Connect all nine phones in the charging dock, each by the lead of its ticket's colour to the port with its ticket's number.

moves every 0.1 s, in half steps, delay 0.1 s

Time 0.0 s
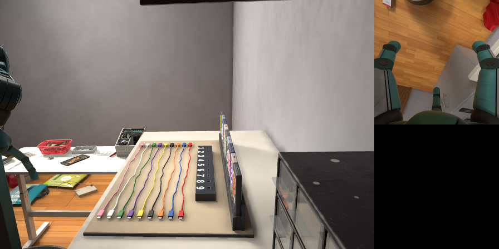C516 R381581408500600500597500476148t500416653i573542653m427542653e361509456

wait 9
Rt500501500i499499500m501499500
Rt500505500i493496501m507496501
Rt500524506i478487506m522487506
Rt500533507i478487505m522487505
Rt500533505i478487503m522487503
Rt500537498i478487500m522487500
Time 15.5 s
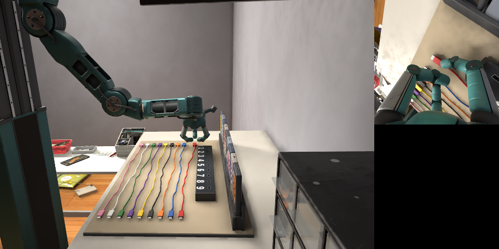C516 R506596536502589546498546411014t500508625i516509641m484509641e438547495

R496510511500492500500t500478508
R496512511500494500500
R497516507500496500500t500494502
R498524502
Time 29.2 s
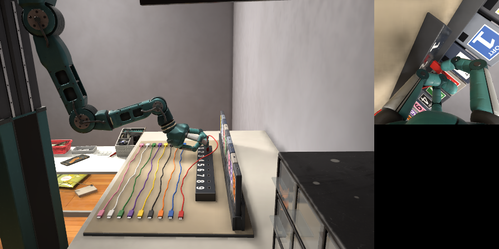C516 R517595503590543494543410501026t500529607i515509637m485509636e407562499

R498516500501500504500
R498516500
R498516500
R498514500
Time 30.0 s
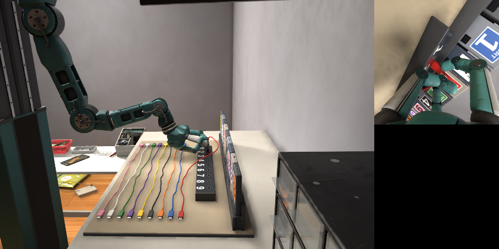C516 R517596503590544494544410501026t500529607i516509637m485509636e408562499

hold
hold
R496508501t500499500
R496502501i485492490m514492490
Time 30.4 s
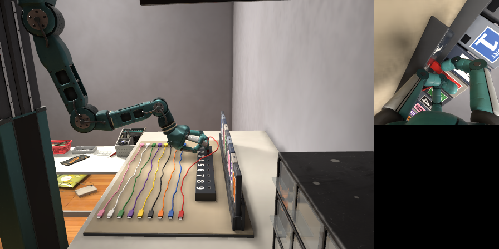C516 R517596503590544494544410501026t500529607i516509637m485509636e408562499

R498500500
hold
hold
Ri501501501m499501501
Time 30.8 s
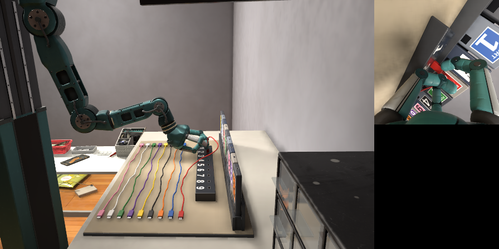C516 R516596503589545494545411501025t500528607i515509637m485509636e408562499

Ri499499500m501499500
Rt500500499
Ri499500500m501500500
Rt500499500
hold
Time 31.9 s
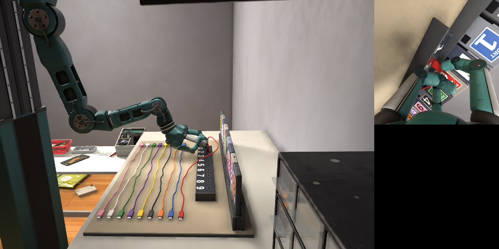C516 R514596503589545494545411501024t500528606i515509638m485508638e406562499

R465470508523518501500i498499501m502499501
R482474510529522504500t500500499i498499501m502499501
R494482510531524503500t500499499
R502488510532524505500t500499500i498499501m502499501
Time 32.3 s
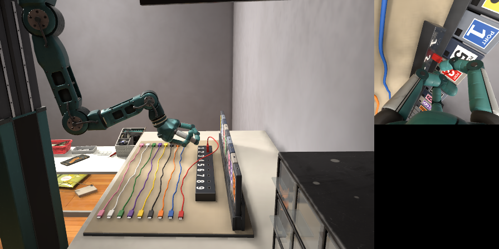C516 R507591505588547490545413481021t500528603i513507640m488507639e401564498

R502490510532524507500t500499499i498499500m502499500
R502492510533522509500t500500499i498499501m502499501
R501494512533522509500t500500498i498499500m502499500
R503496514533522511500i498499501m502499501
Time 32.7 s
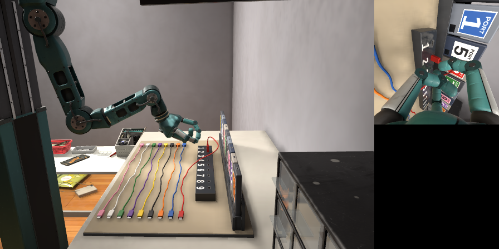C516 R507589507583554488544422454018t500527602i511506640m489506640e404563498

R503498514531522512500t500501500i498499500m502499500
R501498514532522514500t500501501i498499500m502499500
R499498516532520514500i498499500m502499500
R498498519530520516500t500500501i498499500m502499500
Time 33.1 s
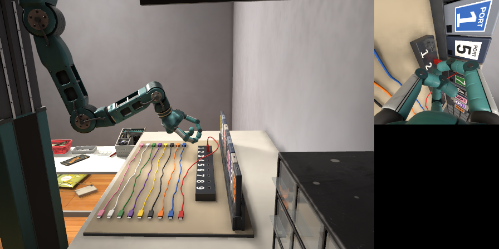C516 R507589510576564488540439432015t500528602i509505641m492505640e408562498

R498498519530520518500t500499499i498499500m502499500
R498496521530518518500t500499500i498499500m502499500
R498498521531518520500i498499501
R496496521529518520500t500500499i499499501m501499501
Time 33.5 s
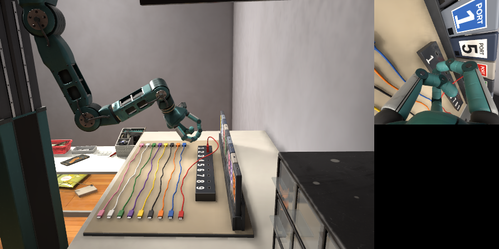C516 R507589514567574493536460415013t500527602i507504641m493504640e412561498

R495496524529516522500
R493496524529516522500t500500499i500500501
R491496524530516524500t500500501i500500501m500500501
R491494524528514525500i500500501m500500501
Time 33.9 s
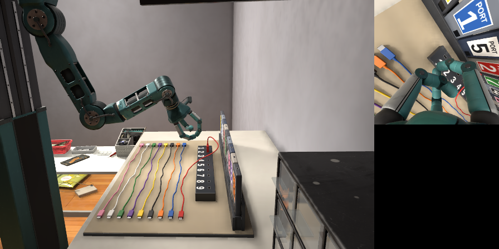C516 R505588519554584502529484406013t500528601i508504643m493504642e417559498

R491492524528512525500t500501502i500500501m500500501
R489492525526512527500i501500501m500500501
R487492525527512529500t500500499i501501501m500500501
R487490525527512529500t500499500i501501502
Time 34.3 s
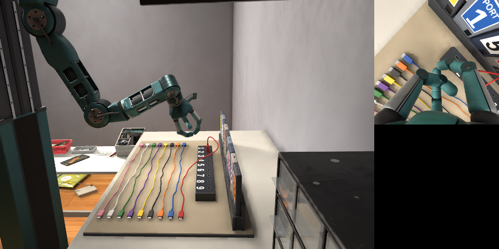C516 R503587525539591515520508402015t500528603i508505645m492504643e421557497

R487490525527510529500t500499500m499500502
R487492523525508529500t500499499
R487496523525508531500t500500498i501501501
R484504522525508531500t500500499i501501502m499501502
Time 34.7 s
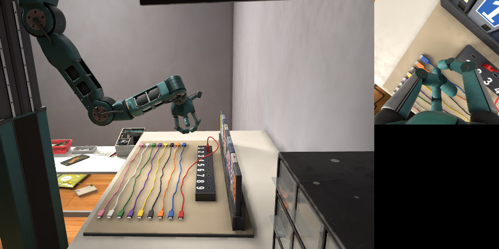C516 R500585530521593530510529405015t500527602i510506646m491505645e425555496

R484514520523508530500m498501502
R483540514518506525500t500501502
R482558510514506519500i502501502m498501502
R487546505t500501502
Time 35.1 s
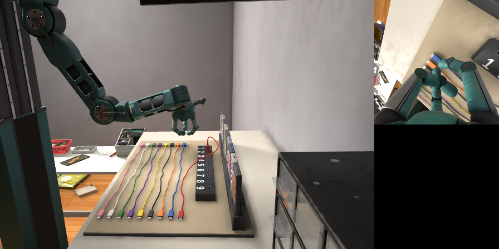C516 R496590534505590543498544410018t500528602i511506648m490506647e427554495

R494520501
R500502500500500500500t500499500i502501502m498501502
Rt500499500
hold
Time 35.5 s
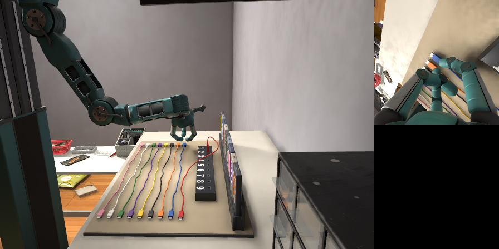C516 R495595535503589546495546411021t500528603i513508651m488507650e426555495

R500502500t500501501i502501501m497502502
R500516500
R500530500t500501502m498501502
R500532500t500501502
R502522500t500501502
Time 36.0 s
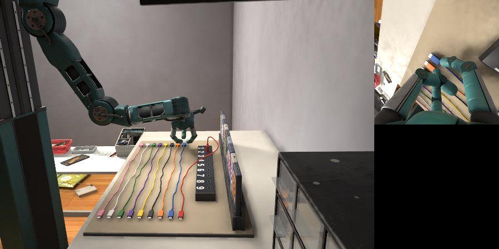C516 R494598535503589546495546411026t500529604i515509652m485509652e426555495

R500512500
R502504500
R508500498
R516498499
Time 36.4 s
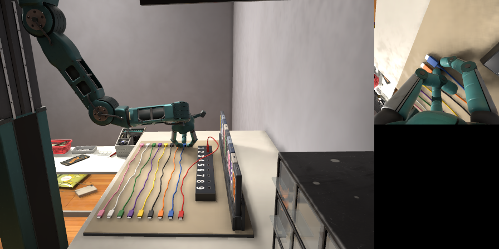C516 R495601535503589546495546411027t500530606i515509652m485509653e426555495

R522500499
R522502499
R522500499
R520498500
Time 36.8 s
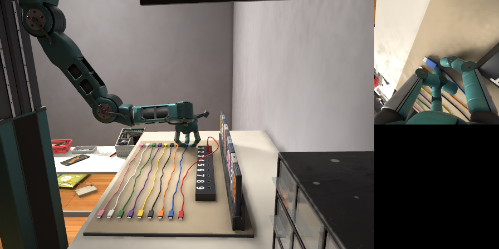C516 R499601535503589546495546411027t500530606i515509652m485509653e431552495

R512492499
R500486500
R493476504
R490472508
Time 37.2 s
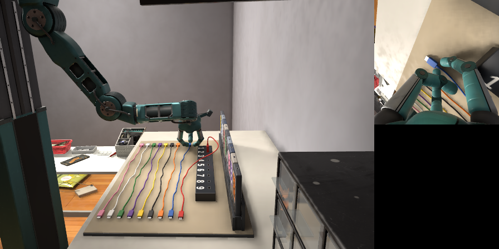C516 R501600535503589546495546411027t500530606i515509652m485509653e433551495

R491480506
hold
hold
hold
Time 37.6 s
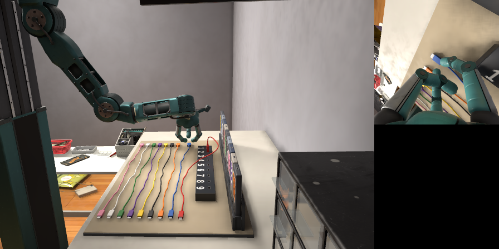C516 R499595536503589546495546411027t500530606i515509652m485509653e431552495

R501504506500498500500t500477520i506503487m494503487
R500508510t500450531
R499510513500498500500t500456525i505503488m494503488
R499510513500498500500t500471512i502501494m498501493
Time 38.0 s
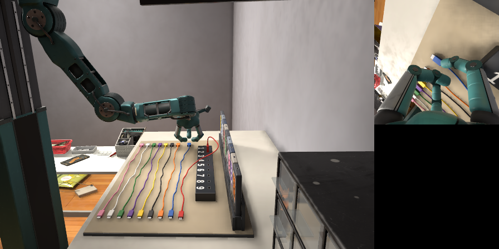C516 R500596537502589546496546411016t500509625i517510642m483510643e432552496

R499512513500496500500t500488503
R500512510t500494502i500500499m500500498
R499518506
R498524502t500499499
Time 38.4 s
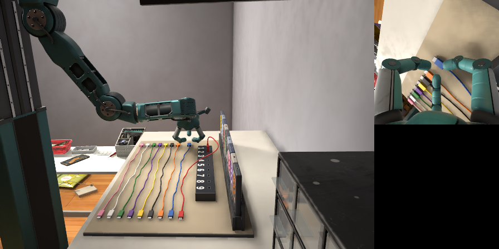C516 R499599539501589546498546411027t500478637i519511636m481511636e432551496

R498526500
R500520500
R502516500
R502512500
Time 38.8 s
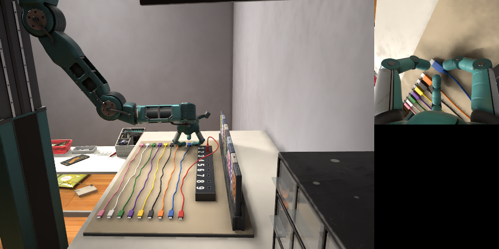C516 R499603539501589546498546411028t500478636i519511636m480511636e433551497

R500506500
hold
Rm500500501
hold
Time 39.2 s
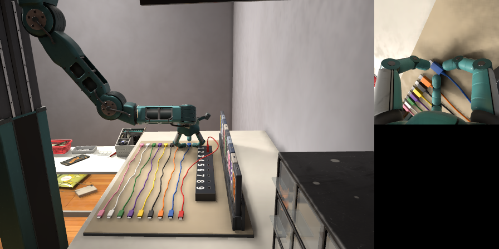C516 R499604539502589546498546411028t500478636i519511636m480511636e433551497

Rt500503500i498499500m502499501
Rt500509500i493496500m506496500
Rt500502499i498499499m502499499
Rt500507495i489494493m511494493
Rt500513490i482490485m518489485
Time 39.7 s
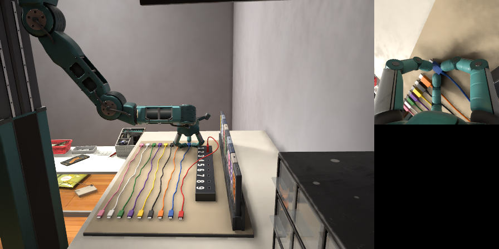C516 R499605539501589546498546411018t500483636i515509636m484509636e433551497

Rt500518487i476486478m524486478
Rt500513492
Rt500504499
Rt500499503
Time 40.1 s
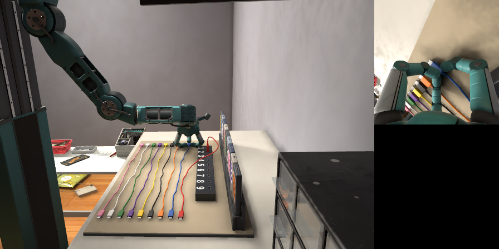C516 R499605539501589546498546411007t500499624i515509635m484509635e433551497

Rt500498503
Rt500499501
Rm524486479
Ri477487479
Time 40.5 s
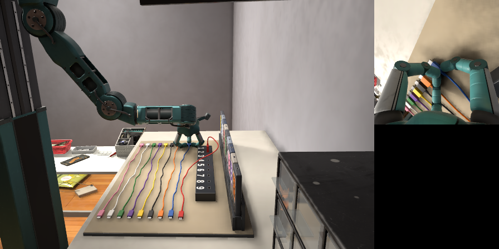C516 R499605539501589546498546411008t500498627i515509635m484509635e433551497

hold
Rm523487479
Rt500499500i477487479
Ri478487480m522487480
hold
Rt500501500i477487479m523487479
Ri476486478m524486478
Rt500501499i476486477
Ri476486478
Rt500499500i477487478m523487479
Rt500499501i477487479
hold
Ri477487478
Rt500501500i476486478m524486478
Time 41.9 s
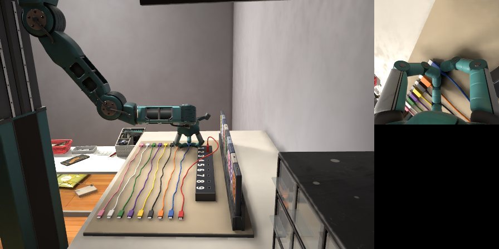C516 R499605539501589546498546411008t500499627i515509636m484509636e433551497

hold
Ri477486478
Ri477487479m523487479
Rt500499501i478487480m522487480
Rt500498501m522487481
Ri479488481m521488481
hold
Rt500500499i478487480m522487480
Rt500502499i477487479m523487479
Rt500502498i476486477m524486478
Rt500502499
hold
Rt500499501i477487478m523486479
Ri477487479
Ri478487480m522487480
Rt500499501m522487481
Rm522487480
hold
hold
Rt500500499i478487479
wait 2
Rt500501500i477486478m524486479
Rt500501500i476486478m524486478
Ri476486477
hold
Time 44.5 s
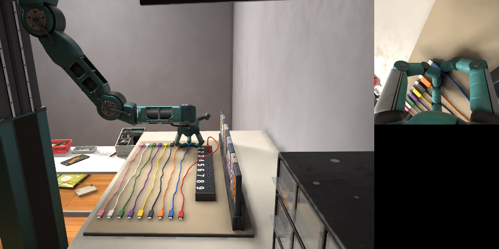C516 R499605539501589546498546411008t500498626i515509636m484509636e433551497

Ri477487478
Rt500499500i477487479m523487479
Rt500512496
Rt500516494
Rt500516493
Rt500516490m523487480
